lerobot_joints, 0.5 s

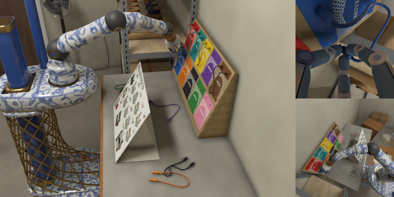R joints 19 58 49 76 -13 29 -146, 709 220 183, 37 56 -74, -90 42 -12, 9, tips 0 -14 147, 11 4 149, -11 5 149. Torso joints 584. Base. Camera 331 -1384 963, 10 81 -57, 99 -13 -1
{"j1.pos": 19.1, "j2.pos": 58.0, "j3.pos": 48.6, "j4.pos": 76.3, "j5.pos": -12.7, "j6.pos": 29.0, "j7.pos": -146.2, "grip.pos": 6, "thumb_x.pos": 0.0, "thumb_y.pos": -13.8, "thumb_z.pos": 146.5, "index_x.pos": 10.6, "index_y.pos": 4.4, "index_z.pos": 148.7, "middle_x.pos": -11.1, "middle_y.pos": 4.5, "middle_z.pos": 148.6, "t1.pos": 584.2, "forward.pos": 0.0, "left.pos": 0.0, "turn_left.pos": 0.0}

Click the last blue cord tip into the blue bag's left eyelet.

{"j1.pos": 19.0, "j2.pos": 58.1, "j3.pos": 48.3, "j4.pos": 75.6, "j5.pos": -13.1, "j6.pos": 28.1, "j7.pos": -146.2, "grip.pos": 0, "thumb_x.pos": 0.0, "thumb_y.pos": -14.6, "thumb_z.pos": 146.8, "index_x.pos": -1.0, "index_y.pos": 2.2, "index_z.pos": 143.8, "middle_x.pos": 0.9, "middle_y.pos": 2.8, "middle_z.pos": 143.4, "t1.pos": 584.2, "forward.pos": 0.0, "left.pos": 0.0, "turn_left.pos": 0.0}
